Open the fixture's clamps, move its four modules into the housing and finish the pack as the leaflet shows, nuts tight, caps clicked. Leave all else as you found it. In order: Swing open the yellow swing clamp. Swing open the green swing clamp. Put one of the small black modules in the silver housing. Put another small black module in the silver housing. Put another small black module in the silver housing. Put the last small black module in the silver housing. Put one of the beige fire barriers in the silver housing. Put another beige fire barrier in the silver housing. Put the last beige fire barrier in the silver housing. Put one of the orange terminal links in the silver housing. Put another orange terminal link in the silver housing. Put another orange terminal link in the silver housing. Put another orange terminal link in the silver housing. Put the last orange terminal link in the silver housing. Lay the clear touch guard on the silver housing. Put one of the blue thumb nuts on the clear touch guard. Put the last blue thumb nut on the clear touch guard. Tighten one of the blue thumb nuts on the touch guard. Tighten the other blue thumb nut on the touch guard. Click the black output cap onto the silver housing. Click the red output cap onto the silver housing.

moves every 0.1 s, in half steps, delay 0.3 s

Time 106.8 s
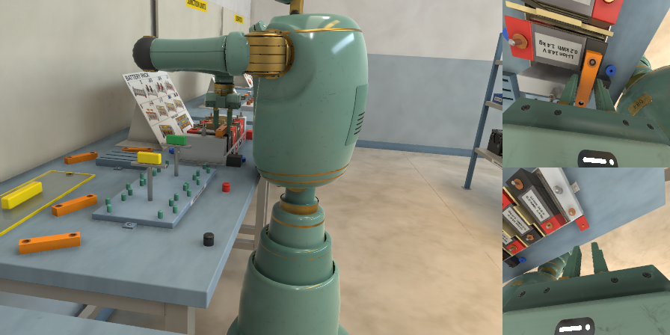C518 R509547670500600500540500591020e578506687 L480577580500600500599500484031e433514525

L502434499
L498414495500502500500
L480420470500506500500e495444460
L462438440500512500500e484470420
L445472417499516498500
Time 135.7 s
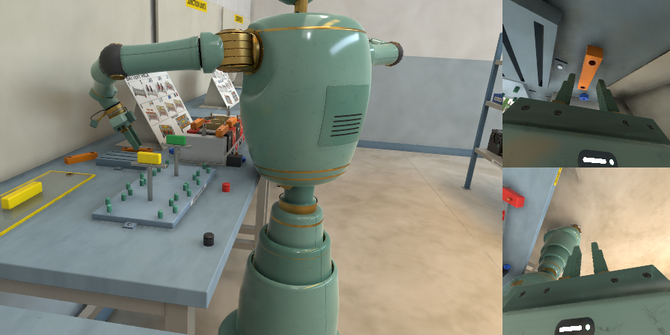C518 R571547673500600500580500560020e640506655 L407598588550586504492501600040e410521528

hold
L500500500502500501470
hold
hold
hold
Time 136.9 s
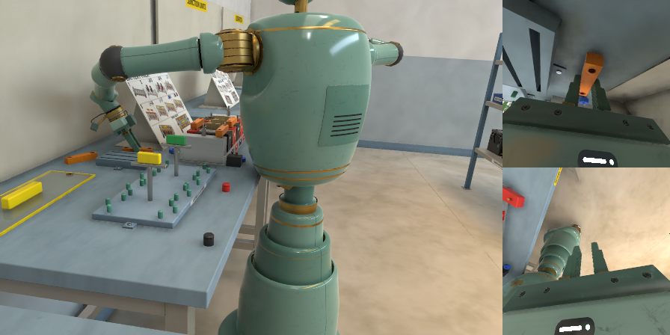C518 R571547673500600500580500560020e640506655 L407596587547588504492500600021e410518523

L532434431496500532500
L524448445495500526500
L516464462497500518500
L509482482498500509500
L502494494
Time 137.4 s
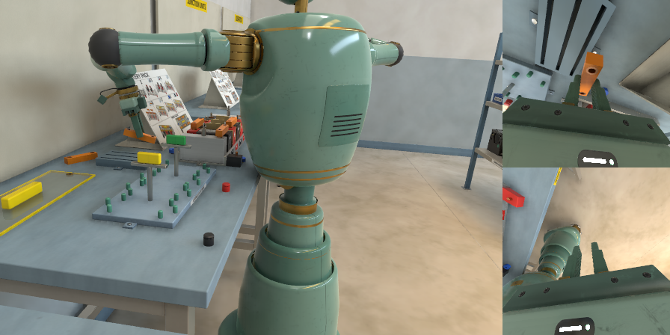C518 R571546673500600500580500560020e640506655 L415578569517598501492500600021e415510497

hold
hold
hold
B504495499
B511487497
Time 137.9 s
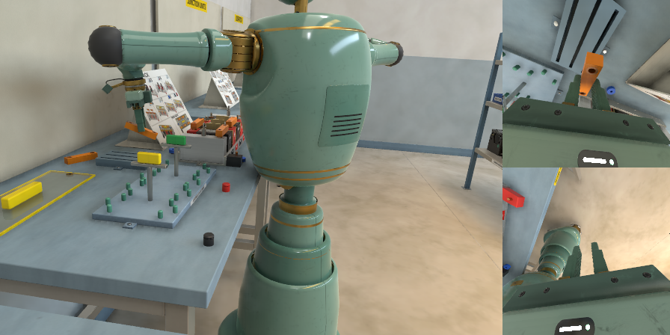C518 R571547673500600500580500560020e640506655 L416576566514599501492500600021e416509495

B517480495
B521476494
B521476494
B517479495
B511486497
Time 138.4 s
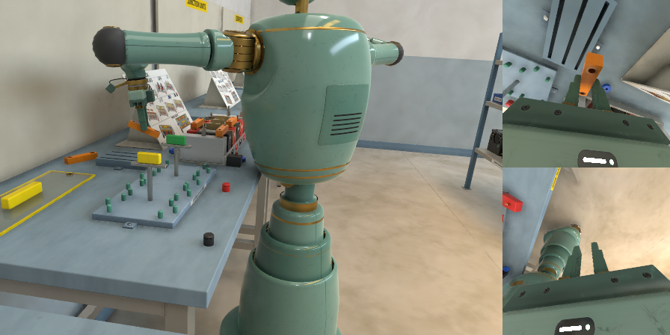C518 R575547683500600500581500559020e643506664 L419576578514599500493501600021e418509507

hold
hold
hold
hold
hold
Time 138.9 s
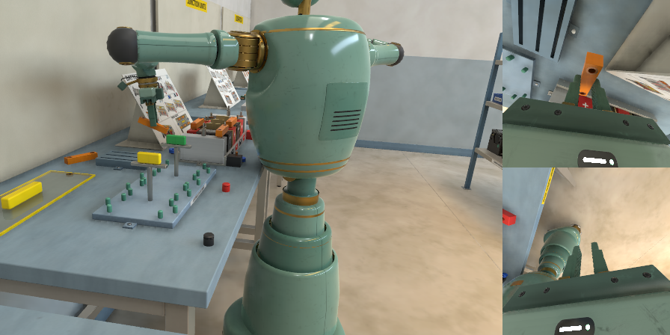C518 R578547691500600500581500558020e646506670 L421576587513599500494501600021e419509516

hold
hold
L510496507501518498500
L520494517500536497500
L529490525498552496500
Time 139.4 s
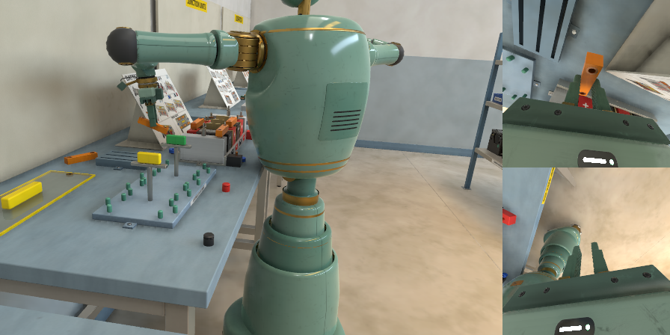C518 R578547690500600500581500558020e646506670 L421576587514599500494500600021e419509516

L535488530499566494500
L537488531499572494500
L537488531498572496500
L538488532496572495500
L538488532496574495500
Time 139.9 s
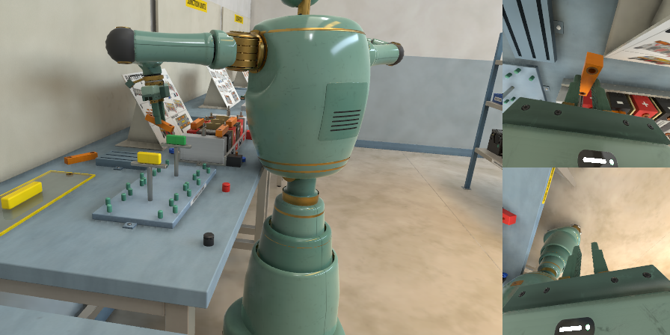C518 R578547690500600500581500558020e646506670 L427574593516599493539500592021e415509527

L536486533495574497500
L536486533494574498500
L536488533494574498500
L536488533494574498500
L536488533496574499500
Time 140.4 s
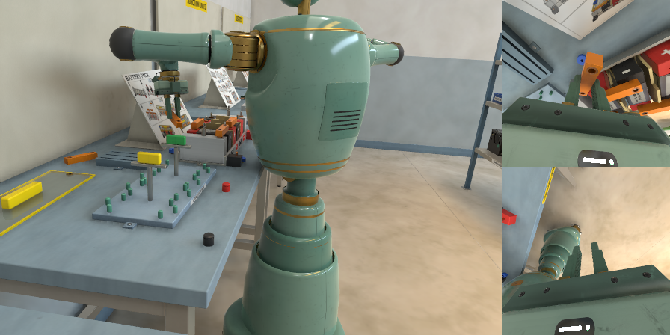C518 R578547690500600500581500558020e646506670 L437570602510597479590500544021e413508546

L533486533494572501500
L532486535494572501500
L532488538496574502500
L533488536496574502500
L533488536495574504500
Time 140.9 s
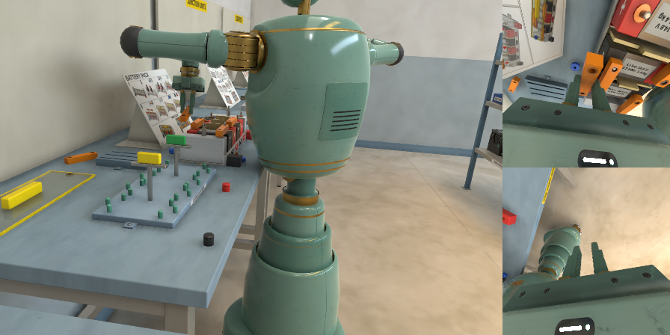C518 R578547690500600500581500558020e646506670 L447567613490596473594500467021e416506566

L534486539497574505500
L534486539498574506500
L534488539498574506500e521516542
L534488542498572506500e521524540
L534488542499572504500e520512534
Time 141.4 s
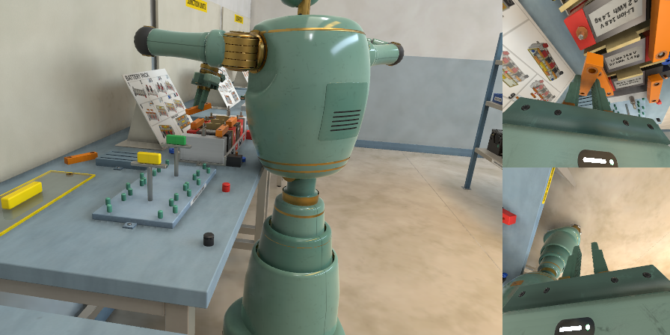C518 R578547690500600500581500558020e646506670 L456564622472594482555500416021e422506582

L536488543501574506500e519510528
L537486544503574507500e517518524
L539486542503574507500e513524519
L539488542502574504500e511538513
L539488542502574504500e510542507
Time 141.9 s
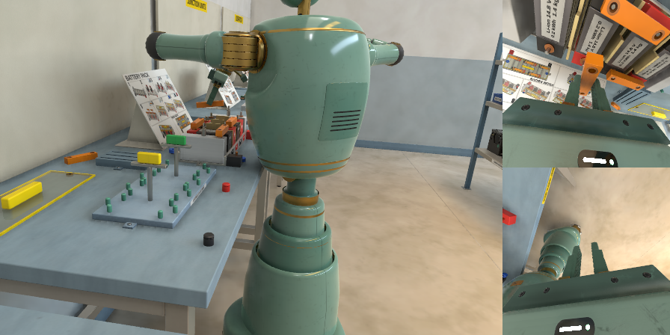C518 R578547690500600500581500558020e646506670 L466560636461592508479500402021e427511591

L540488541505574503500e510552503
L543488540507574505500e514572500
L544488541508574503500
L544490541506574502500
L545496540506574502500
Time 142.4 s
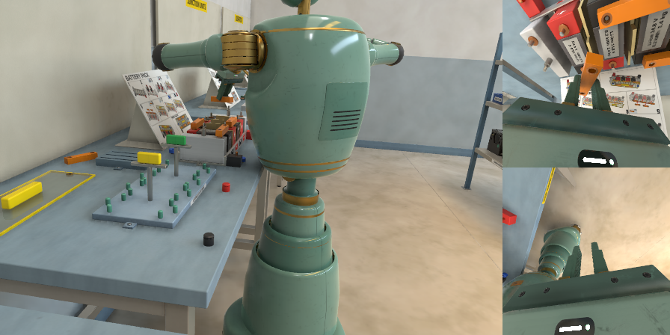C518 R578547690500600500581500558020e646506670 L477557646471590533424500434021e431524594

L545504537509572501500e546596491
L538526530507562500500e550598482
L528548523506548499500
L516556512503528500500
L506554502
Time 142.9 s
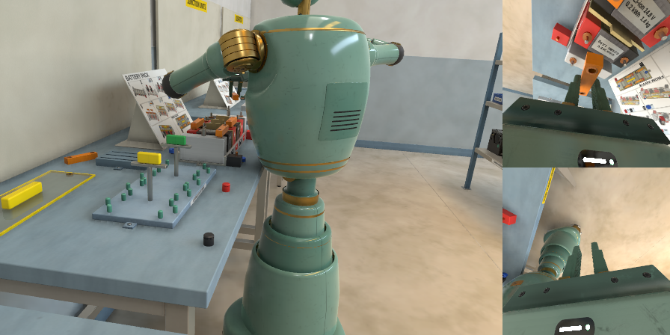C518 R578547690500600500581500558020e646506670 L489556657499587549400500498021e442548592

L501532498
L500510497
hold
hold
L500500500
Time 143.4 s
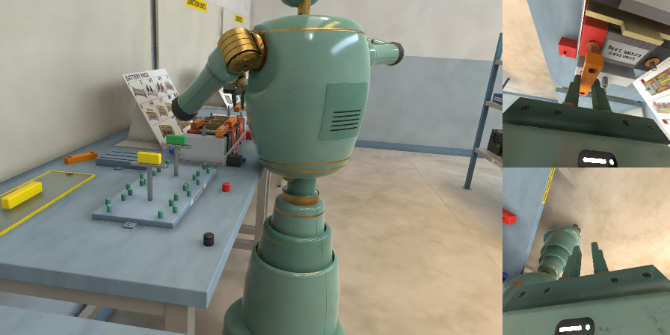C518 R578547690500600500581500558020e646506670 L492568660508587549401500516021e447559587

L502504501e508510499
L504508501501502498500
L506508502
L507514497
L500498497500500500500
hold
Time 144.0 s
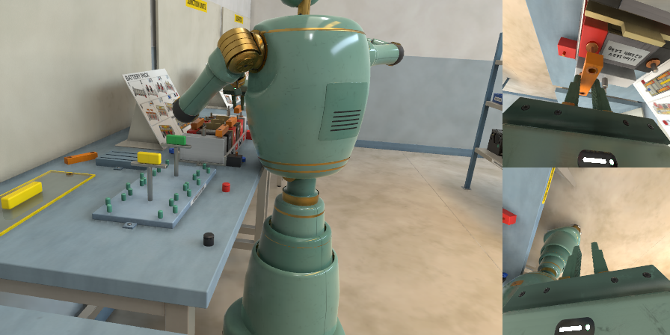C518 R578547691500600500581500558020e646505670 L492569661508586550401499516021e448560586

hold
hold
hold
hold
hold
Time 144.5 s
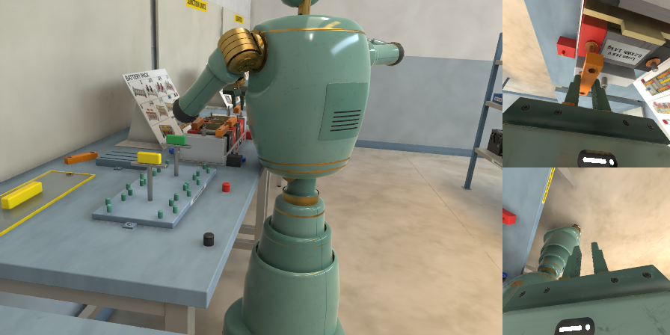C518 R578547690500600500581500558020e646506670 L492569661508586550401499516021e448560586

L501500498
L501504498
L501506498
L502508497
L503510495
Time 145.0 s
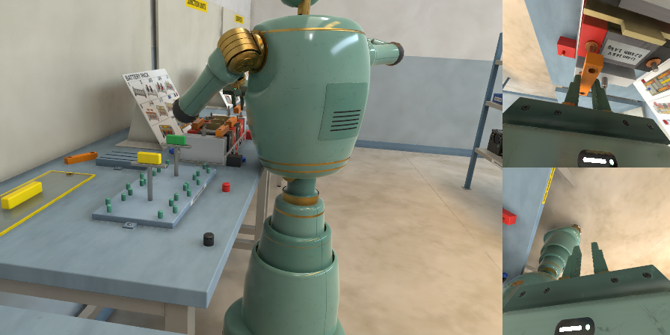C518 R578547691500600500581500558020e646506670 L492569661508586550401499516021e448560586

L505512493
L501498496500500500500
hold
L501498496
hold
hold
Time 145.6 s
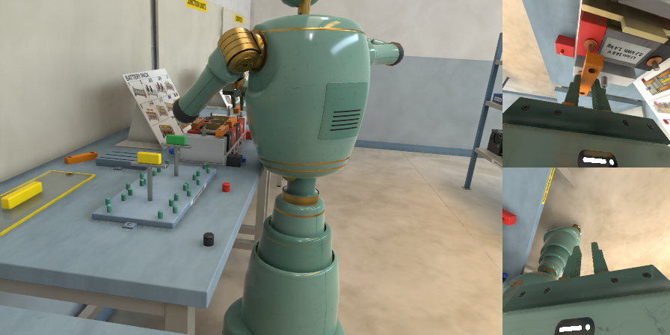C518 R578547691500600500581500558020e646506670 L491569661507586551401499516021e448560586

Le494494498
L501498498e470468501
Le448440504
L500498500e444428506
Le448424507
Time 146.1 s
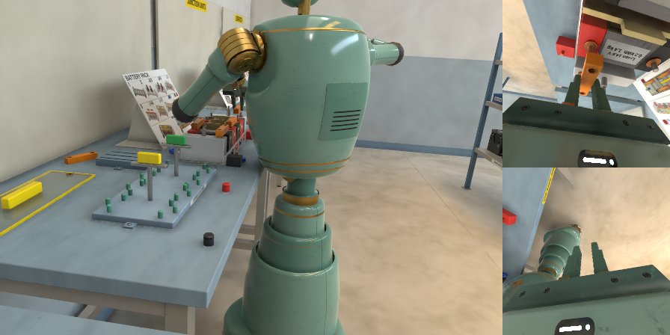C518 R578546690500600500581500558020e646505670 L492569661507586551401499516021e445557586

Le454422509
L500498500501500498500e461420509
Le469418510
L501496498e476416510
L500496497e485432507
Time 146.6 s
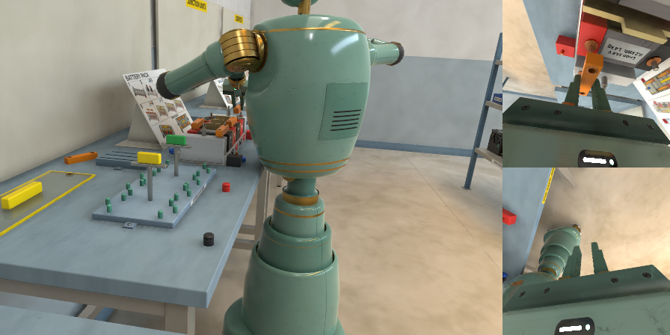C518 R578547690500600500581500558020e646506670 L492569661507586551401499516021e432536589

Le495466504
hold
hold
hold
hold
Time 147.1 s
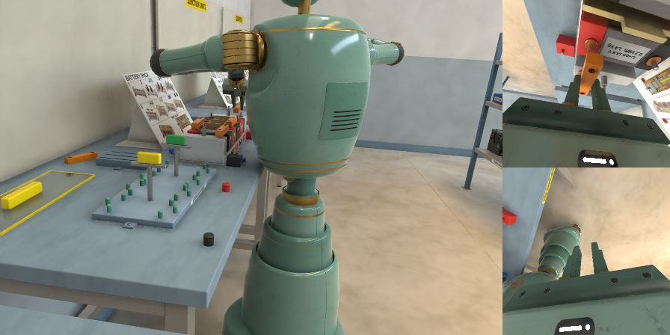C518 R578547690500600500581500558020e646506670 L491569661507586551401499516021e429523591

L504500498
L508504496498502499500
L509506494496502499500
L506506495
L502506497
L501510498
L498510499
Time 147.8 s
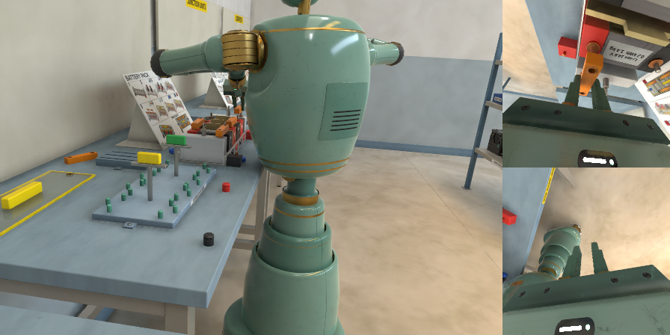C518 R578547690500600500581500558020e646506670 L493570660508587549401500517021e429523591

L500510500
L500510500
L501510498
L500510497
L498510499
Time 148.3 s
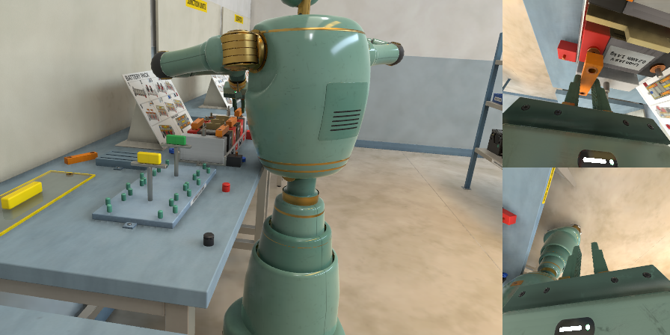C518 R578547690500600500581500558020e646506670 L493573660508587549401500517021e429525591

L500508500
hold
hold
L501502498501500498515
L501502498501500498510
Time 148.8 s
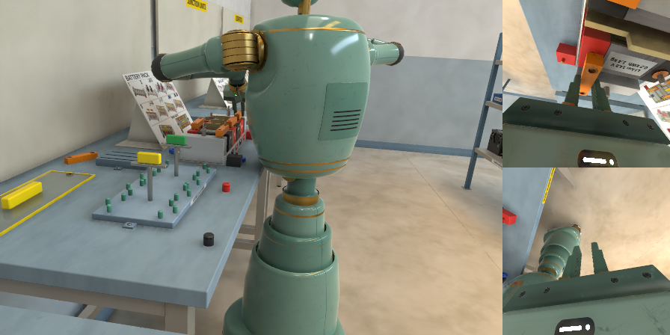C518 R578546690500600500581500558020e646506670 L493575660508587549401500517021e430526591

L500500500
hold
L500494500
L500476500
L496456495500498500500
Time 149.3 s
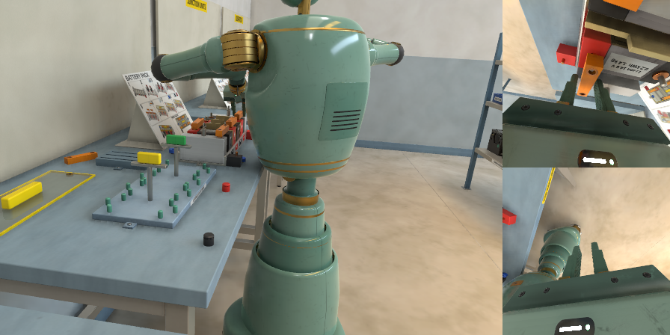C518 R578547690500600500581500558020e646506670 L493575660509587549401500517031e429527590

L480450480497488500500
L460458464494476501500
L434482441493462500500
L416502425488450499500
L409512418488444499500
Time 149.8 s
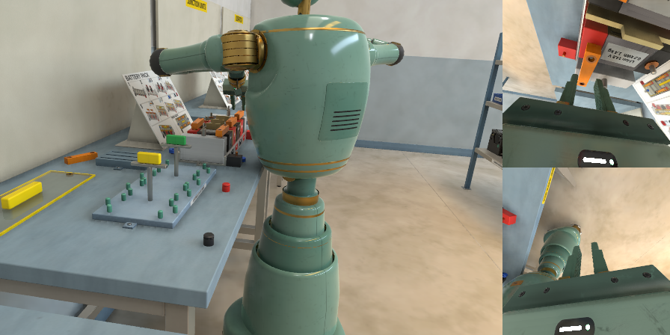C518 R578547690500600500581500558020e646506670 L490566657505587549401500510031e426519588

L410516416488444499500
L410516416488444496500
L410514416488444496503
L411514414489446495500
L412516413490446493500
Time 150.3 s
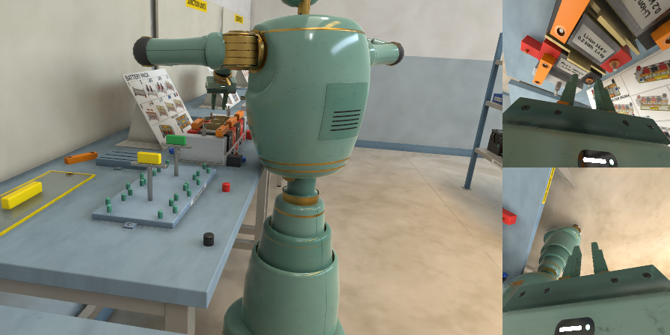C518 R578547690500600500581500558020e646506670 L464568635484592537409501458031e417513569

L411514414490444493500
L413514416490444493500
L414514417491444491500
L414514417494444491500
L413516416494444491500
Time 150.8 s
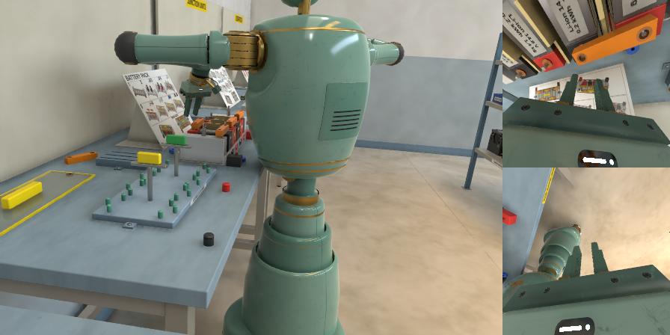C518 R578547690500600500581500558020e646506670 L443571614476595520438501422034e413511542

L412518417495446489500
L414518421497446490500
L413518426497446490503
L411518429500444490500
L408520432501446491500
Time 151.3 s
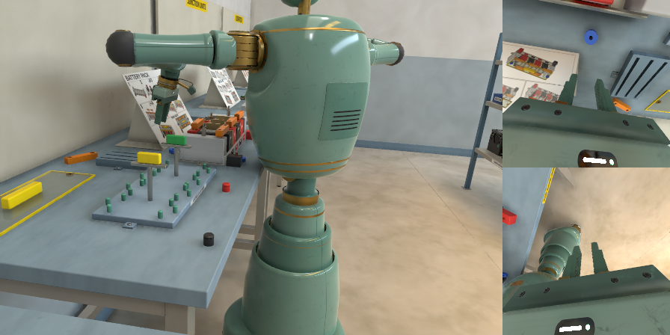C518 R578547690500600500581500558020e646506670 L419576592480598504485501401034e419511517

L408522437501446491500
L407524441504446491500
L405526447504448491500
L403526450505448493503
L408526454506450495500
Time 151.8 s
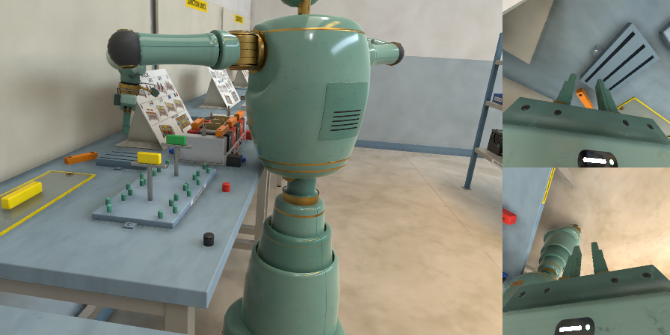C518 R578546690500600500581500558020e646506670 L394582573490599496537500407037e423511508

L419522459505456496500
L438516470504468498500
L458512483503478500500
L479506492
L496500499500498500500
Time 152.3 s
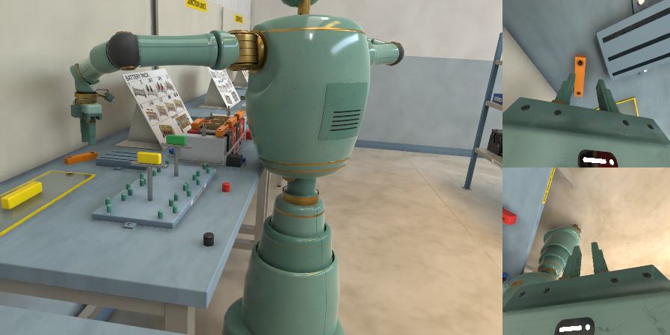C518 R578546690500600500581500558020e646506670 L370589560499600499575500433040e420513514

hold
hold
L500500500
hold
L500500500
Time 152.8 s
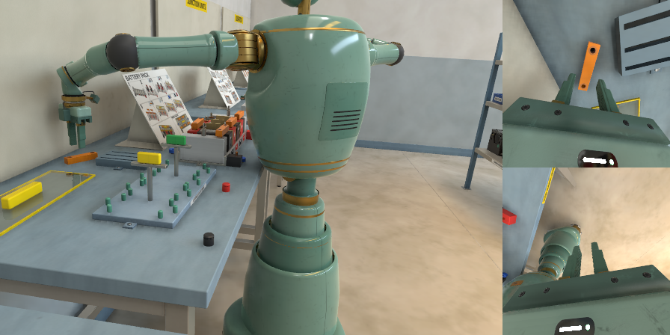C518 R578547690500600500581500558020e646506670 L366590559500600500579500439040e419513515

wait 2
L507514505
L512528511e496500509
L509532509
L502530504
L501530498
L501526498
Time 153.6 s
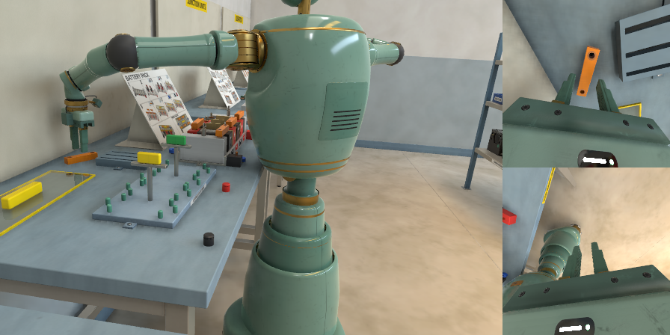C518 R578547690500600500581500558020e646505670 L367596561500600500579500439040e419513517

L500518500
L500508500
hold
hold
L500500500500502500470
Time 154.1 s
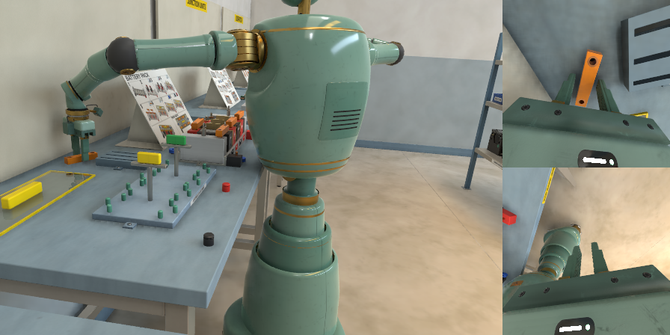C518 R578547690500600500581500558020e646505670 L367601561500600500579500439040e418515519

hold
hold
hold
hold
hold
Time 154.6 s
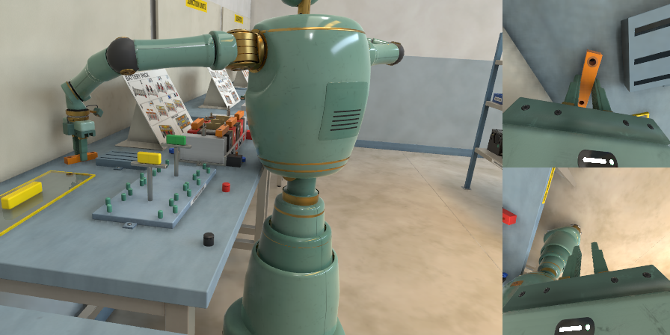C518 R578547690500600500581500558020e646505670 L367601561500600500578500438021e418515519

L503472500501498498500
L510446503
L543440516500496500500
L577448533500492500500
L597460543501488498500
L607468547500486497500
L610474549500488497500
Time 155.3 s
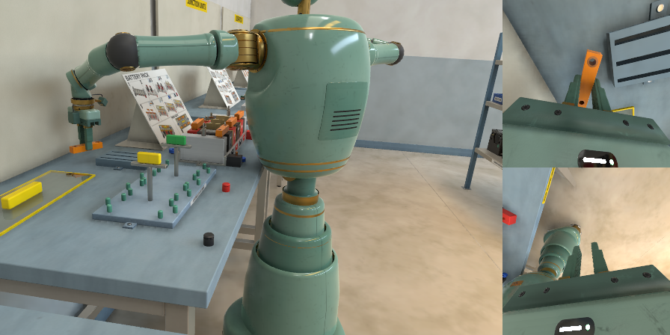C518 R578546690500600500581500558020e646505670 L376590564499600500581501441021e421512512

L609474551500488497500
L609474553500486497500
L606474558500486497500
L601474565500488497500
L599474571501488498500e473496559
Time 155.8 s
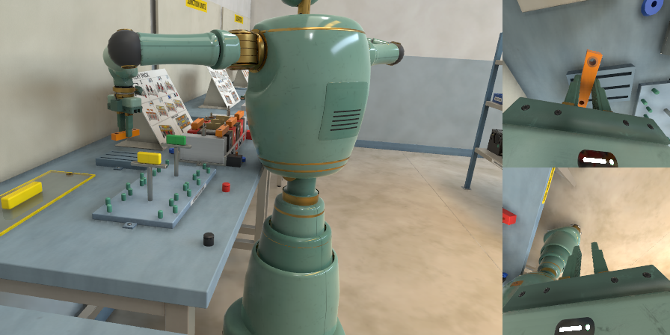C518 R578547690500600500581500558020e646505670 L405582578499600500588501452021e422511509

L595472577501486498500e470492580
L588472583500486497500e470488597
L582474588500488497500
L576472593501488498500
L571472597501488498500
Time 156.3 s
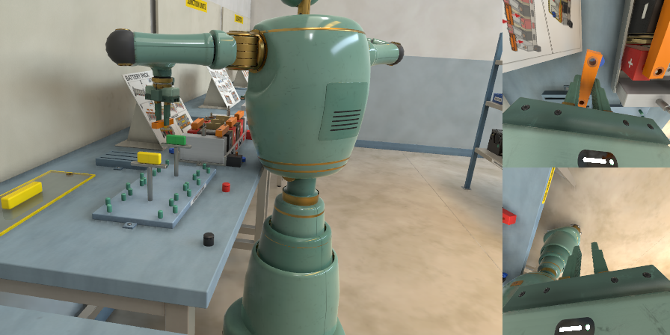C518 R578546690500600500581500558020e646505670 L431574598500600500593500464021e415509528

L567472599501486498500
L566474601501486498500
L564474603500488500500
L561478600502488501500
L555490591503488500500
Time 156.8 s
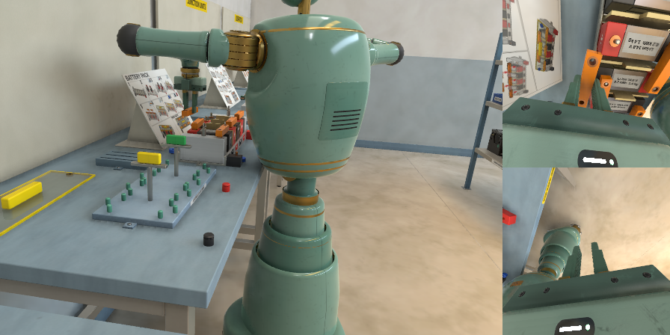C518 R578547690500600500581500558020e646505670 L450567624500600499597500476021e415504562

L539514560
L517534527503498500500
L504528508
hold
hold
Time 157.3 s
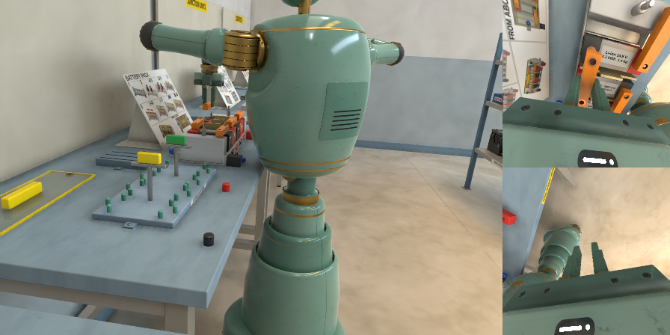C518 R578547691500600500581500558020e646505670 L462568644500600500599500483021e423503584

hold
hold
L498500499
L498504499498498499500
L500508497
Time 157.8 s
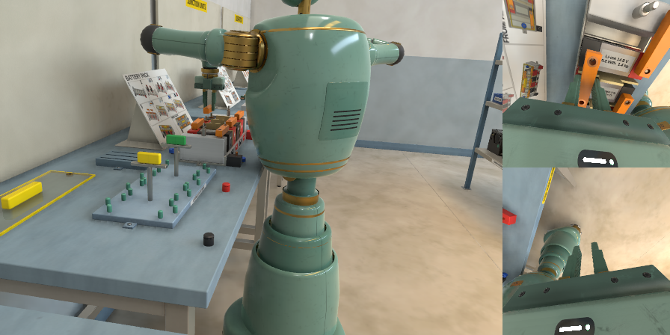C518 R578547690500600500581500558020e646505670 L462570644500600500599500483021e423504584

L500510497
L500510497
L500508497498500499500
L498508499
L500510500
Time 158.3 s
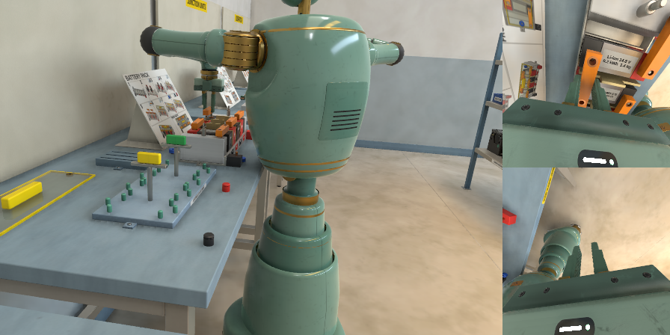C518 R578547690500600500581500558020e646505670 L462572644500600499599499484021e423506584

L500512500
L500510500
L500508500
L498510499
L500510497
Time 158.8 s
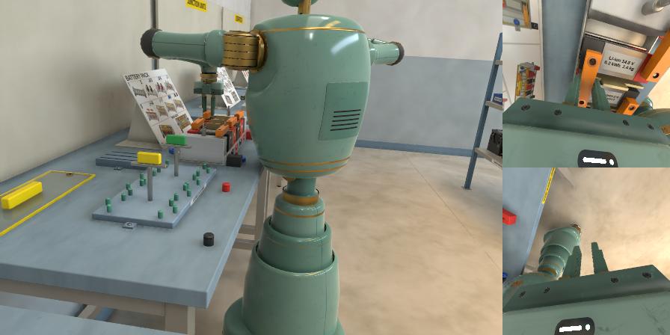C518 R578547690500600500581500558020e646505670 L462575644501600499599499484021e423508584

L498506499
hold
hold
L500500500
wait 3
L500498500
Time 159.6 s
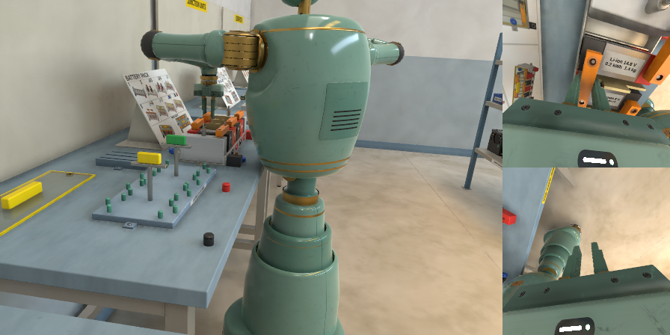C518 R578547690500600500581500558020e646505670 L462576644501600499599499484021e423509584

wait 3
L501500498500500500514
L501500498500500500510
hold
hold
L500498500
L498484499
L498468499
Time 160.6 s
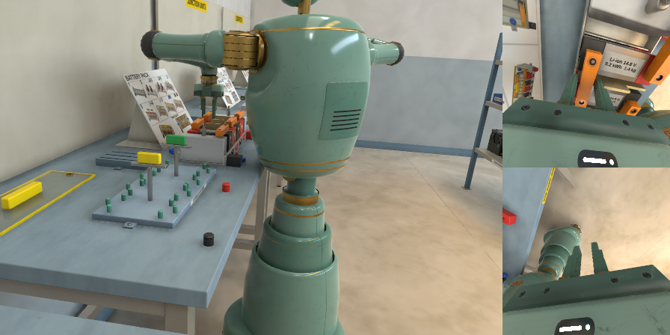C518 R578547690500600500581500558020e646505670 L462577644501600499599499484031e423509584

L500460500
L502458501
L501470498
hold
hold
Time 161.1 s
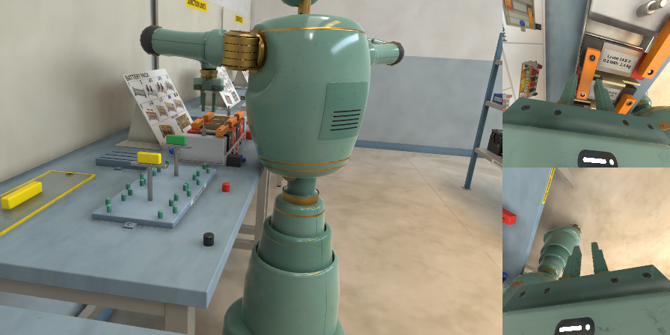C518 R578547690500600500581500558020e646505670 L462569644501600499599499484031e423504584

L500500500
hold
hold
hold
L502498497
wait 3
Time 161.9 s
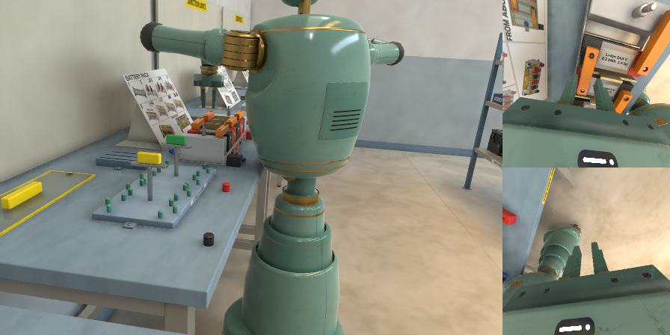C518 R578547690500600500581500558020e646505670 L462567644501600499599499484031e423503583

B498503508
B493510523
B488517540
B484522553
B481525558
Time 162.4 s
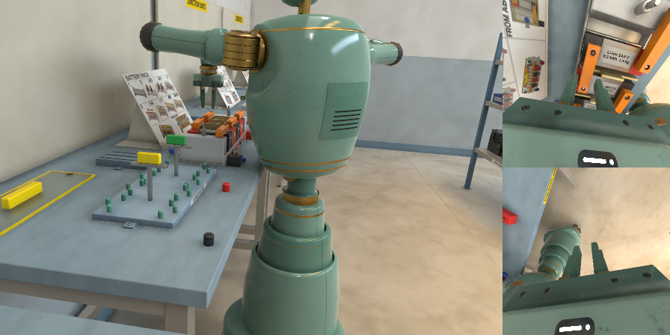C518 R574547690500600500579500561020e642505671 L459567639501600498599499487031e422503577

B482524557
B485521550
B489515536
B495508517
hold
